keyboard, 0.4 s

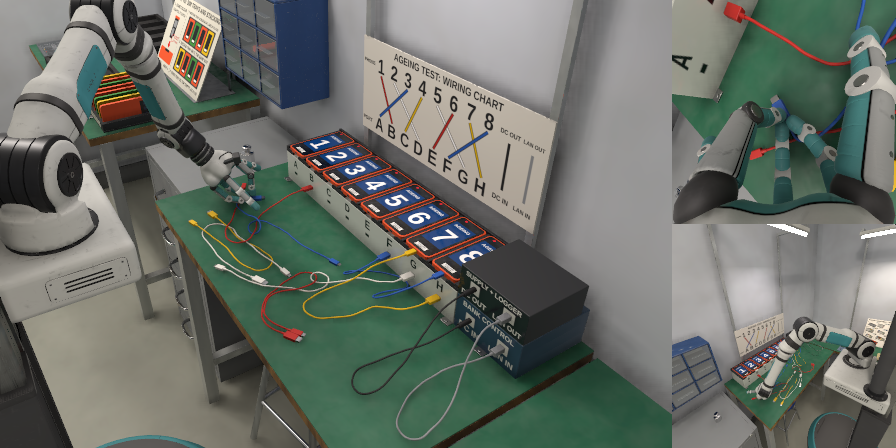R -238 843 1370, 64 77 6, -76 64 -6, 2, tips 0 -9 144, 98 -32 140, 7 7 145, -6 4 142, -98 -32 140. Base. Camera 861, -1 57 82, 100 1 0

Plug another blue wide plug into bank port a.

> r19 w1 z3 thumb 0 -3 4 index 15 -5 -11 middle 2 3 3 ring -2 2 3 little -15 -5 -11
